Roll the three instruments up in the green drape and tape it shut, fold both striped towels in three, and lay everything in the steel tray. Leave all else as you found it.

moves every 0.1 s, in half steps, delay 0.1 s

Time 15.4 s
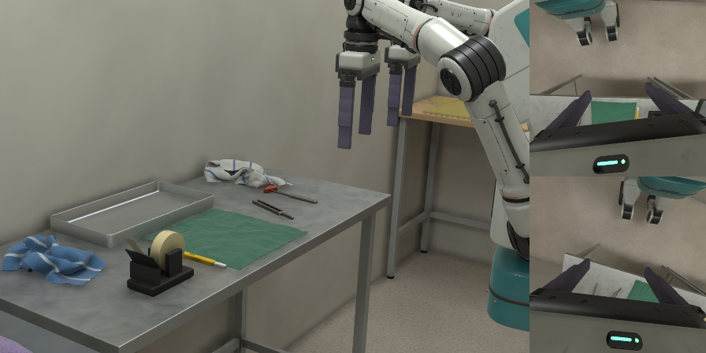C516 R581588683500600500460500408128e651541701 L546584610500600500461500408128e583539548

hold
B501500503
B504500511
B508500522
B511500534
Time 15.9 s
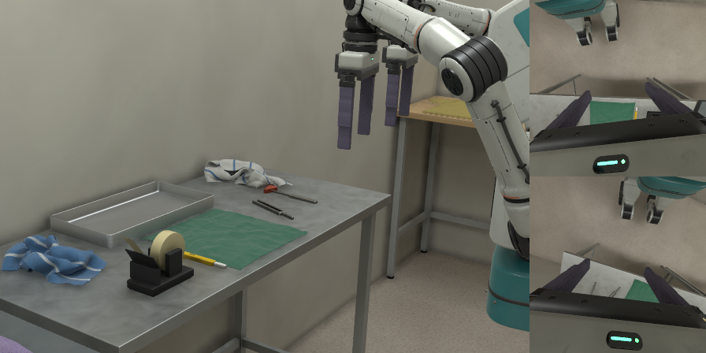C516 R579588681500600500462500407128e649541701 L545584608500600500463500407128e583539548

R497500499 B515501544
L499500498 B518501552
B520501560
L500500498 B522501566
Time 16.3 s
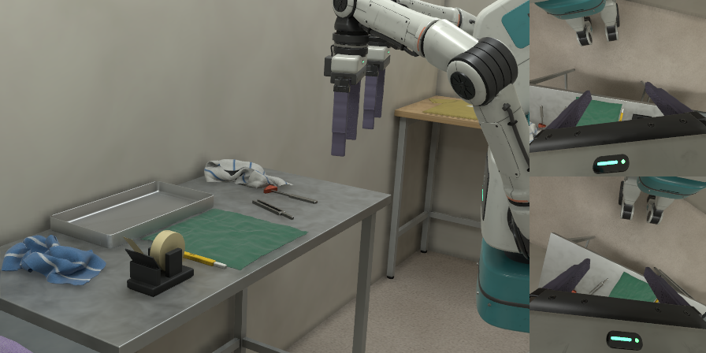C516 R561588672500600500476500403128e631541701 L539584595500600500477500403128e584539541

R500500498 B524502571
B525502575
B526502577
B526502576
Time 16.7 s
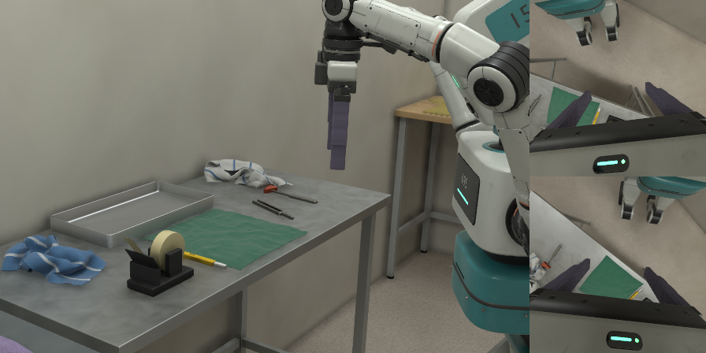C516 R537588651500600500498500400128e599541696 L533584571500600500499500400128e590539529

B525502574
B524501572
B523501567
B520501561
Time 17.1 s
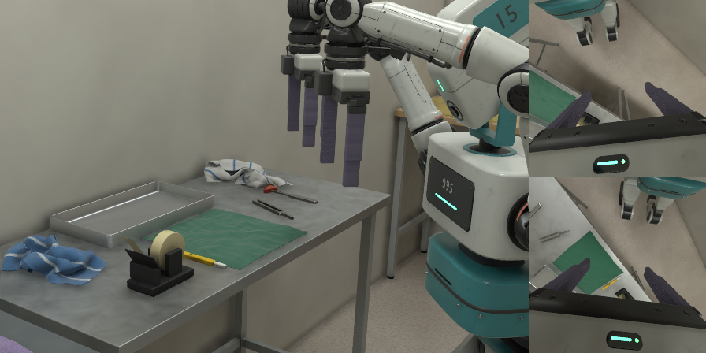C516 R519588626500600500521500402128e568541684 L533584547500600500522500402128e597539519

B518501553
B515501544
R499500502 B512501534
B508500524
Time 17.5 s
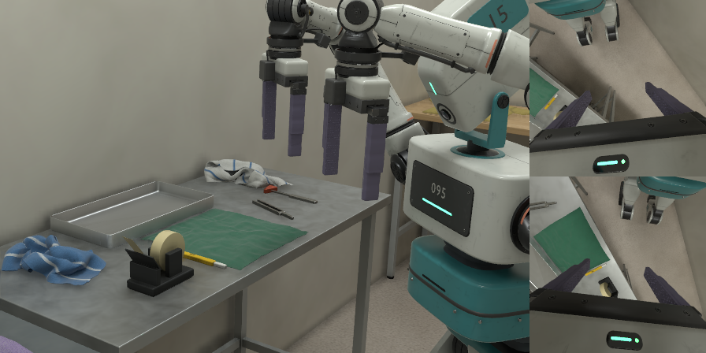C516 R509588607500600500536500407128e548541670 L535584531500600500537500407128e604539513

R501500503 L499500502 B504500513
B501500502
R501500503 B502500492
B505500482
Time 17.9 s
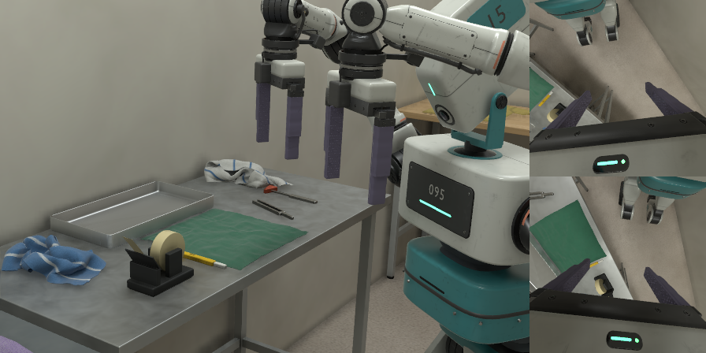C516 R508588603500600500539500408128e543541666 L536584528500600500539500408128e606539512

B508500473
L499500502 B510499464
R499500502 L499500502 B512499456
B515499448
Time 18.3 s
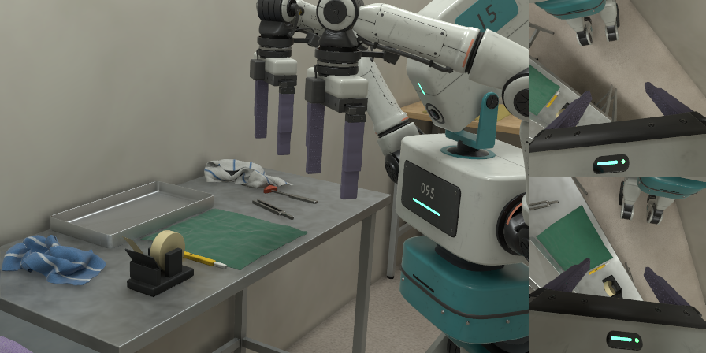C516 R505588613500600500530500405128e545541671 L526584535500600500531500405128e596539512

B517499441
R500500500 L497500501 B518499435
B519499430
B520499427
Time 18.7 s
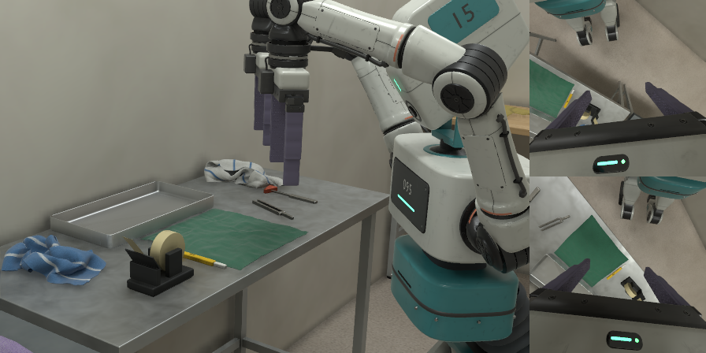C516 R501588632500600500511500401128e552541681 L507584552500600500512500401128e573539515

B521499424
R500500502 B522498422
B522498421
B521498422
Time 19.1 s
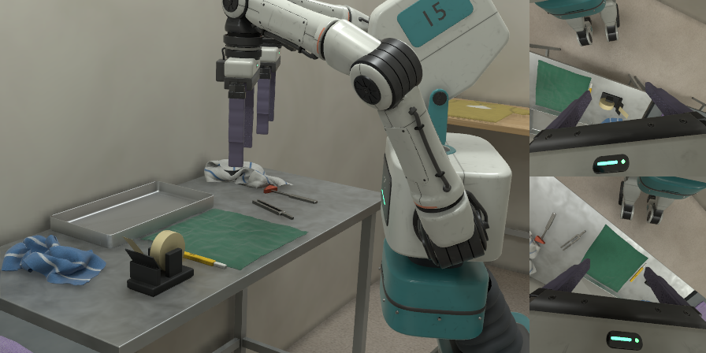C516 R503588656500600500488500401128e563541692 L489584577500600500488500401128e545539526

B521499424
L502500500 B520499427
B519499431
B517499436
